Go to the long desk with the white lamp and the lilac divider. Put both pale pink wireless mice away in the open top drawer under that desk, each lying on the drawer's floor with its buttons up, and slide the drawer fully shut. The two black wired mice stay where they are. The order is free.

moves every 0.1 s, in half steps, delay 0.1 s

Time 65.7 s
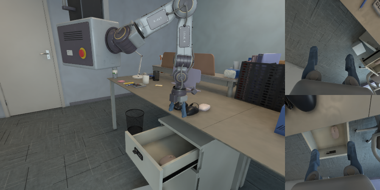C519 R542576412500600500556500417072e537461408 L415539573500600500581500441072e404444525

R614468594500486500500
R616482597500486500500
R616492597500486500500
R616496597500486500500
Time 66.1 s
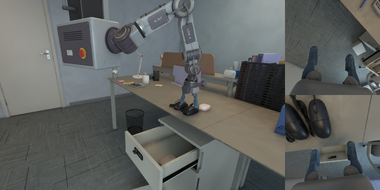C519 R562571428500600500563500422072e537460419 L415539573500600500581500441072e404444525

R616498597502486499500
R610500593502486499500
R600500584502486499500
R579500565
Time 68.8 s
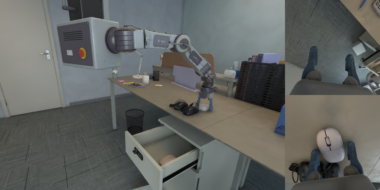C519 R591587452499600500570501429072e542495436 L415539573500600500581500441072e404444525

R500500500500500500460
R500500500500500500460
R500500500500500500460
R500500500499500498460
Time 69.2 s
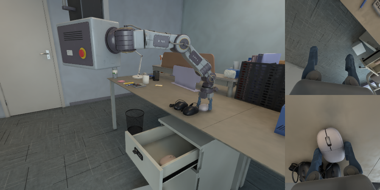C519 R591587452499600500570501429056e542495436 L415539573500600500581500441072e404444525

R500500500500500500490
R500500500500500500490
R500500500500500500490
R503498501
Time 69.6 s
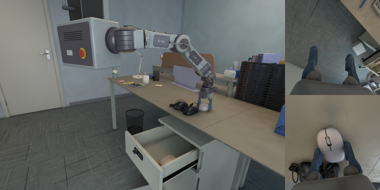C519 R591587452500600500570501429055e542495436 L415539573500600500581500441072e404444525

R507488506
R511472511
R514446514
R512426513
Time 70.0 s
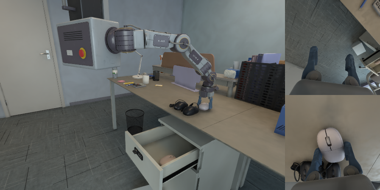C519 R593584454500600500570500429055e542493437 L415539573500600500581500441072e404444525

R496420500500502500500
R473428481
R442448459498506501500
R414470438498508501500
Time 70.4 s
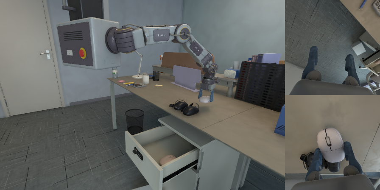C519 R590572452501600501569500428055e541479435 L415539573500600500581500441072e404444525

R393486425499512503500
R384496418499512503500e485420433
R379498416499512503500e484434431
R378500414499512503500
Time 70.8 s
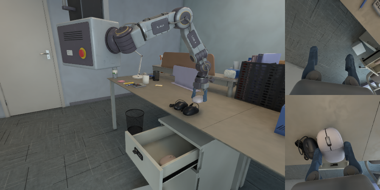C519 R576570442501600501565500424055e539468429 L415539573500600500581500441072e404444525

R376500415499512503500
R376502415499512503500
R375508417501512502500
R377518421501512502500
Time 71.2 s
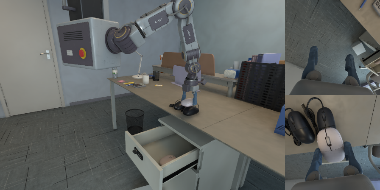C519 R555571427500600500559500420055e536458416 L415539573500600500581500441072e404444525

R377532427500512500500
R380548435498512501500
R388570449498510501500
R399590464499508503500
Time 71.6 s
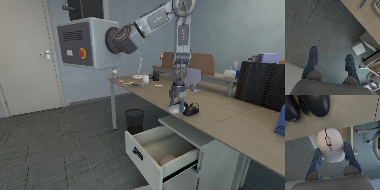C519 R538576418500600500555500416055e536459411 L415539573500600500581500441072e404444525

R414608481501506502500e537630444
R428618497e527648435
R447618509500504500500e514652440
R467610514499504498500e508634477 Le499500498
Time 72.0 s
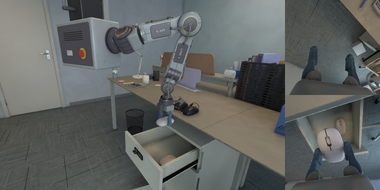C519 R524593415499600500553501415055e542478404 L415539573500600500581500441072e404444525

R479610517e509616544
R482618525e508612592
R476630531
R471638534
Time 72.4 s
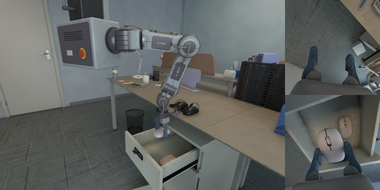C519 R522611418501600499552499414055e544497407 L415539573500600500581500441072e404444525

R471636525
R476624516
R485604511
R490578506
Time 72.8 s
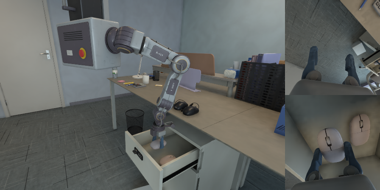C519 R519633422500600499551499414055e540517421 L415539573500600500581500441072e404444525

R494556502
R498538501
R500526500
R500516500
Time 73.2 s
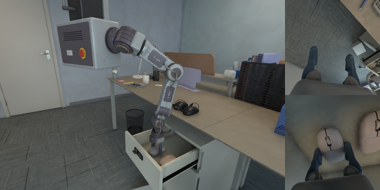C519 R518642422500600500551500414055e534528425 L415539573500600500581500441072e404444525

hold
hold
hold
hold
R499504498500500500516
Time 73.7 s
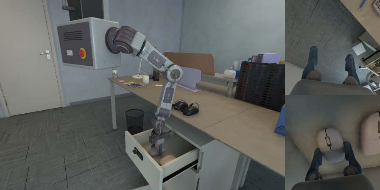C519 R518643422500600500551500414055e533529425 L415539573500600500581500441072e404444525

hold
hold
hold
hold
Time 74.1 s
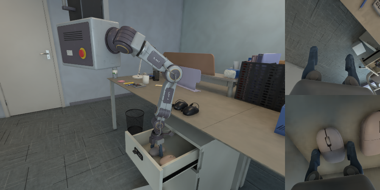C519 R518643422500600500552501414071e533529425 L415539573500600500581500441072e404444525

hold
R500492500
R500478500
R502456499
R503428501e539438480
